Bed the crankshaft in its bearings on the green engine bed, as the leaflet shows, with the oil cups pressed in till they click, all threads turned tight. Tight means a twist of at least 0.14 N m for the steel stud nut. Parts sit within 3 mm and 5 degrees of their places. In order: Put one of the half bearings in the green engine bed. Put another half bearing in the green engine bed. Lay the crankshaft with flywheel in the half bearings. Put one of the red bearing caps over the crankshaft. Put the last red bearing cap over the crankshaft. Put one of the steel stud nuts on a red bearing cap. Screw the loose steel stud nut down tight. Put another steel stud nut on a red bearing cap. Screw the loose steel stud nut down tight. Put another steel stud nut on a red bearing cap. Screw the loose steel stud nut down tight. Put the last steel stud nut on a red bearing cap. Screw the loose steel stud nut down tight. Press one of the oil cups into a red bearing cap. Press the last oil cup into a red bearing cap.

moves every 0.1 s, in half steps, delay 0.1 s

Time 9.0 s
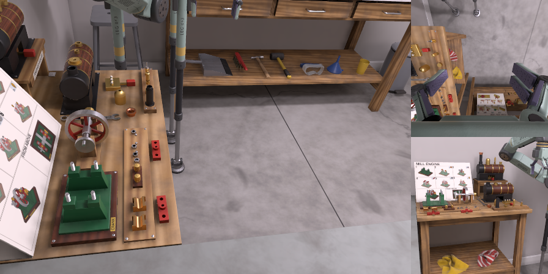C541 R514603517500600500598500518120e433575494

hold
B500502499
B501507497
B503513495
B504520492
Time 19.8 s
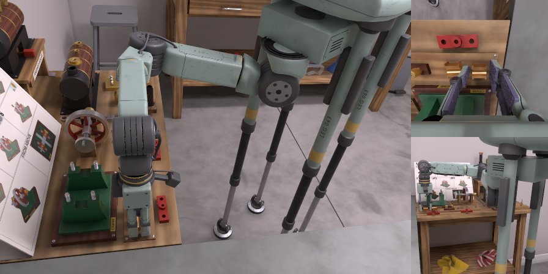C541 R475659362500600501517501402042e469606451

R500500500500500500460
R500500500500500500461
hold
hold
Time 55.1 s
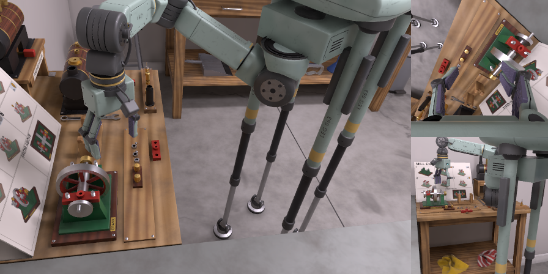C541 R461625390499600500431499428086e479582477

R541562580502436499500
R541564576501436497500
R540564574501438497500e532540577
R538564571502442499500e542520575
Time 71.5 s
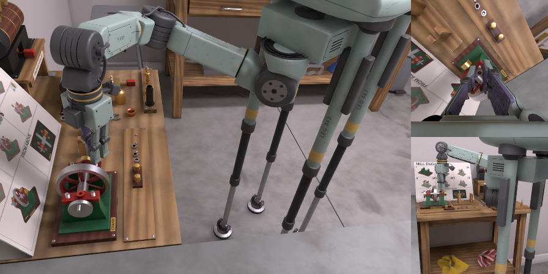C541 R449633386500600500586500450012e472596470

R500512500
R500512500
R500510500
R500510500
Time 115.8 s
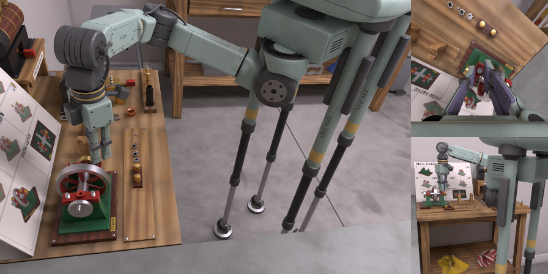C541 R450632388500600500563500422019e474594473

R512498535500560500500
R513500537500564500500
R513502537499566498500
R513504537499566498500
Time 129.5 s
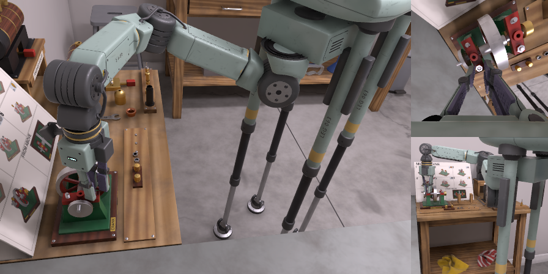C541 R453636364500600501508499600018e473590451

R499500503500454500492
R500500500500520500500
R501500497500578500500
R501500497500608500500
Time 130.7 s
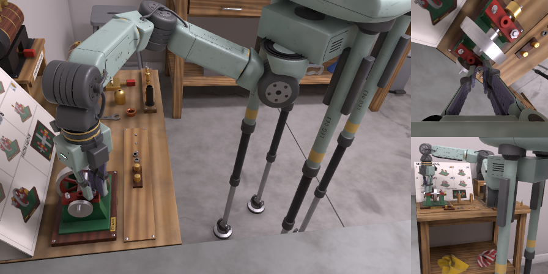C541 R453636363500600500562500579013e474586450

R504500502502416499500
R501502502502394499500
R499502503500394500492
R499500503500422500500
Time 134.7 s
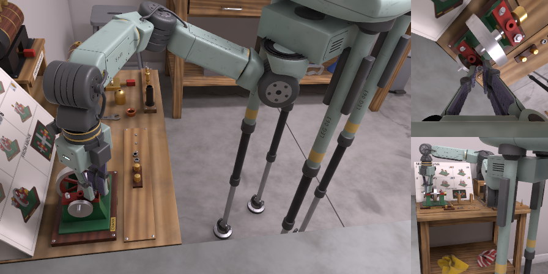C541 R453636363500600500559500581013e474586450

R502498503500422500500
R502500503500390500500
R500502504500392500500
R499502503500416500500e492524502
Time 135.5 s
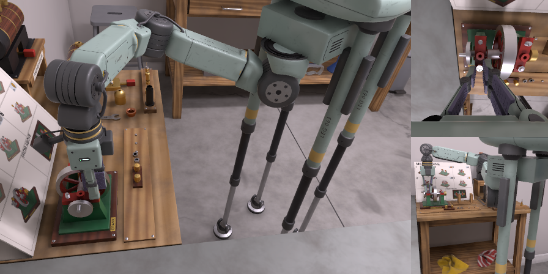C541 R453636364500600500495500600013e472590451

R500500496500610500500
R501500497500586500500
R499500498500546500510
R503500501500482500505
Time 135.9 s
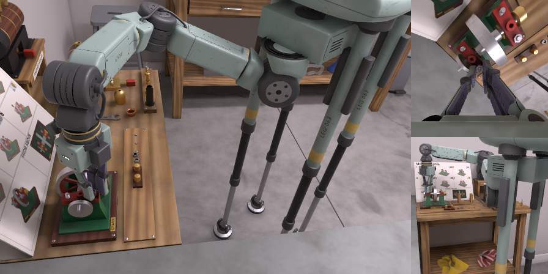C541 R453636363500600500555500583013e473587450

R502500503500422500500
R500500504500392500500
R500500504500390500500
R500500504500416500500
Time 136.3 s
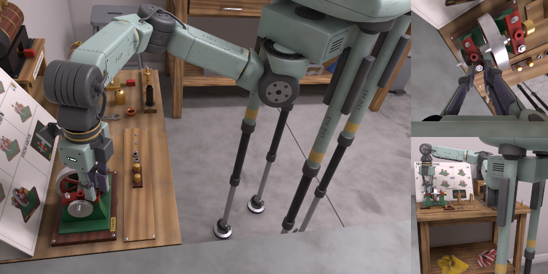C541 R453636364500600500508500600018e472590451

R501500502500454500492
R499500498500518500500e499502498
R500500496500578500500
R500500496500610500500
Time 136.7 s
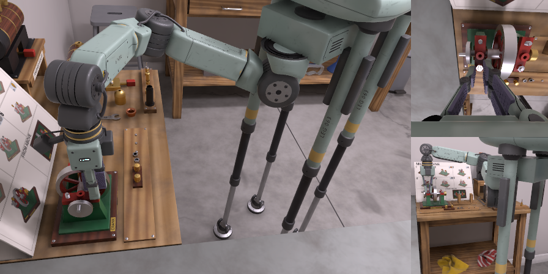C541 R453636364500600500486500599014e472591451

R500500496500608500496
R501498497500584500505
R499498498500546500510
R501498502500482500505
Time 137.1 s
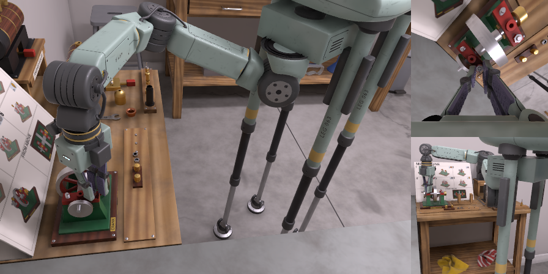C541 R453636363500600500559500581013e474586450

R502500503500422500500
R502502503500392500500
R500502504500392500492
R499500503500424500500
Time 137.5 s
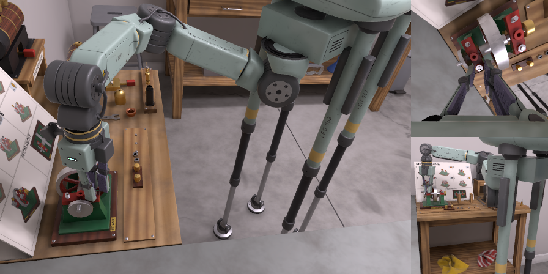C541 R453636363500600500518500598018e473589451

R499500503500460500500
hold
R500500500500496500495
hold
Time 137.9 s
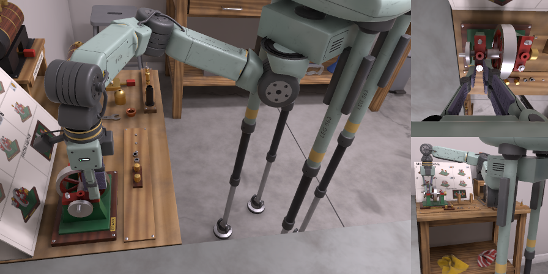C541 R453636364500600500481500598014e472591451

hold
R499500498500546500500e501498497
R500500496500592500500
R500500496500612500500
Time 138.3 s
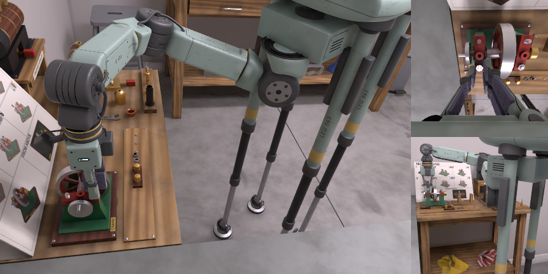C541 R453636364500600500493500600014e472591451

R498500497500608500500
R498500497502578499500
R499500498502532499510
R501500502500468500504
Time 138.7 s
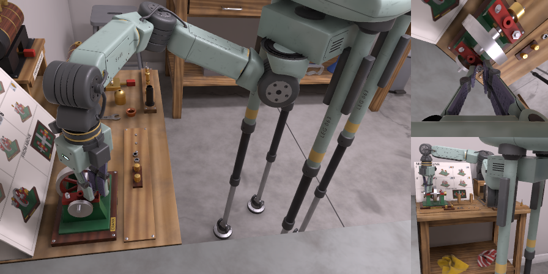C541 R453636363500600500560500580014e473587450

R502500503498416501500
R502500503500392500500
R500500504501394502500
R499500503500416500500
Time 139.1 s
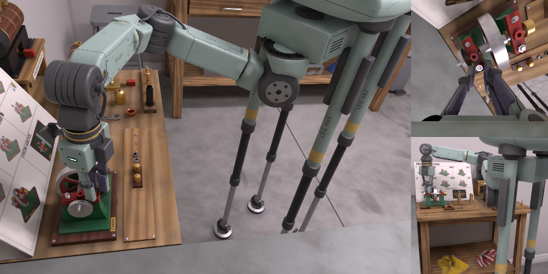C541 R453636364500600500518500598018e473589451

R499500503500454500492
R500500500500518500500
R501500497500578500500
R500500496500606500500e505486497
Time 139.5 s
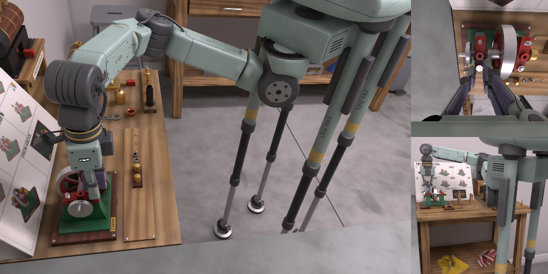C541 R453636364500600500495500600013e472590451

R498500497500608500500
R498500497500586500497
R499500498500548500505
R500500500500482500500
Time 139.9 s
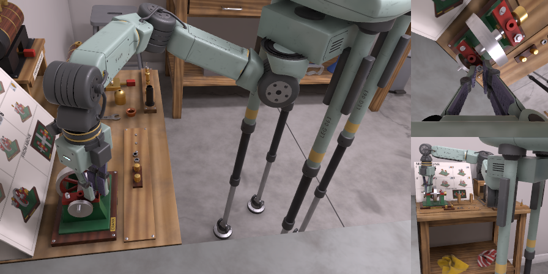C541 R453636363500600500555500583012e473587450

R502500503500422500500
R502500503500390500500
R500500504500390500500
R500500504500414500500
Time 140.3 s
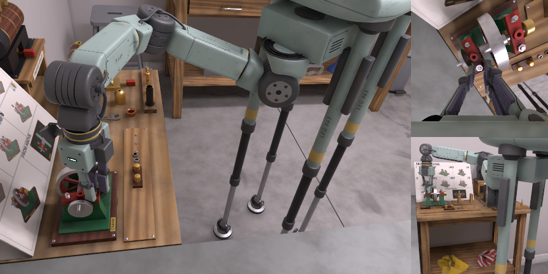C541 R453636363500600500519500598018e473589451

R499500503500452500492
R500500500500520500500
R500500496500578500500
R500500496500608500500
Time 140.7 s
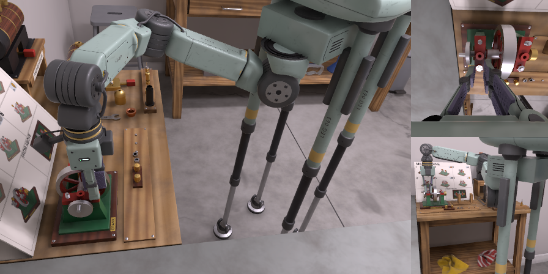C541 R453636364500600500495500600014e472590451

R500500496500608500500e505484497
R499500498500584500500
R499500498500548500510
R501500502500482500505
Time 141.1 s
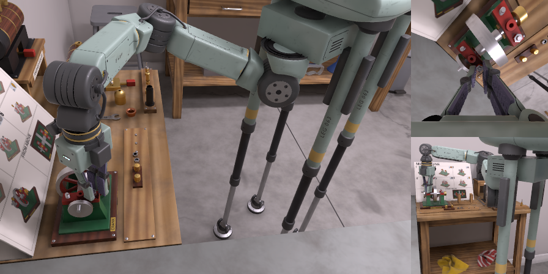C541 R453636363500600500555500583013e473588451

R502500503502422499500
R502500503500392500500
R499500503500390500500
R499500503500414500500
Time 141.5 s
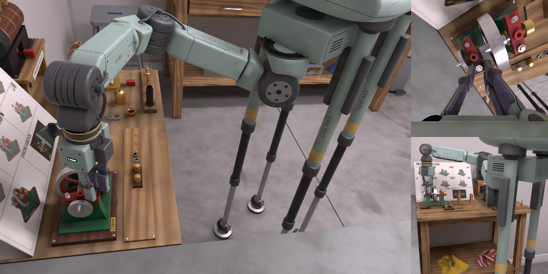C541 R453636363500600500519500598018e473590451

R499500503500454500492
R500500500500520500500
R501500497500578500500
R500500496500610500500
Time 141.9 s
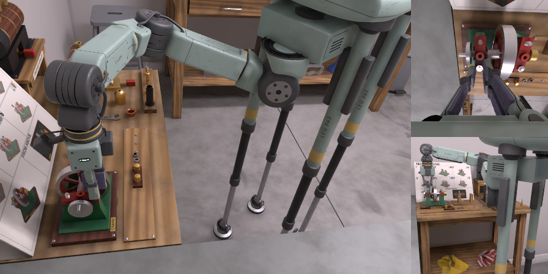C541 R453636364500600500486500599014e472591451

R500500496500610500496e507482496
R501500497500584500500
R501500497500546500510
R503500501500480500505
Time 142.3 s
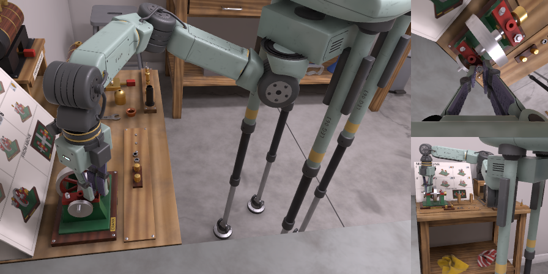C541 R453637363500600500559500581013e473587450

R502500503500422500500
R500500504500392500500
R499500505502392499500
R500500504502414499500
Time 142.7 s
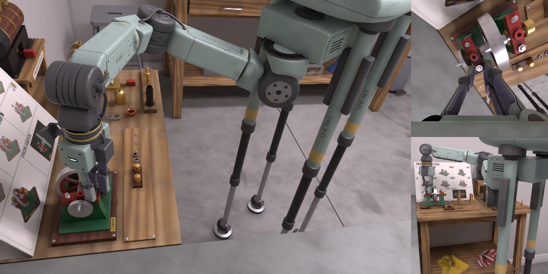C541 R453636364500600500508500600018e472590451

R500500500500454500492
R499500498500518500500
R501500497500578500500
R500500496500608500500e504486500
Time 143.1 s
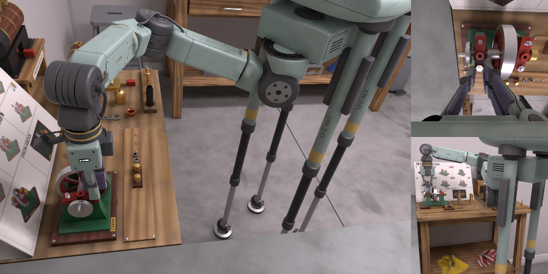C541 R453637364500600500495500600014e472590451

R498500497500608500495
R498500497500586500500
R499500498500550500510
R500498500500480500504
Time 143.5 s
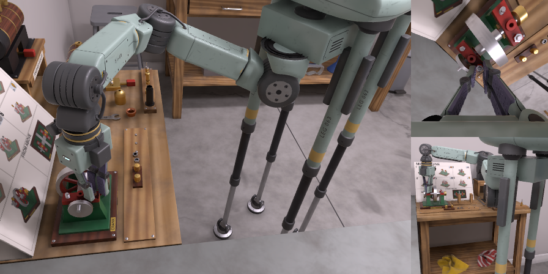C541 R453637363500600500556500583014e473588450

R502498503500420500500
R502500503500392500500
R500502504501394502492
R499502503500424500500
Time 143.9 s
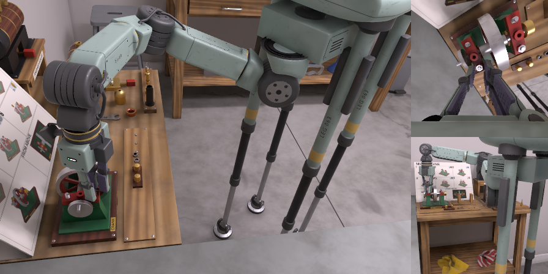C541 R453636364500600500518500598018e472590450

R499500503500460500500
R500500500500486500500
R500500500500496500500
R500500500500500500496
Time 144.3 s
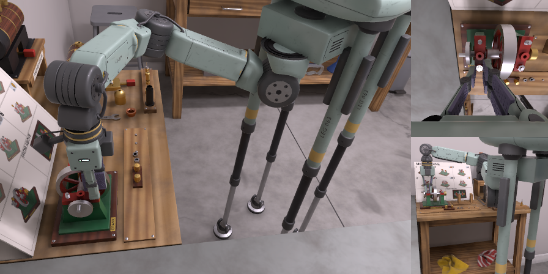C541 R453636364500600500481500598013e472592451

hold
R500500500500508500500
R499500498500546500500
R501500497500586500500
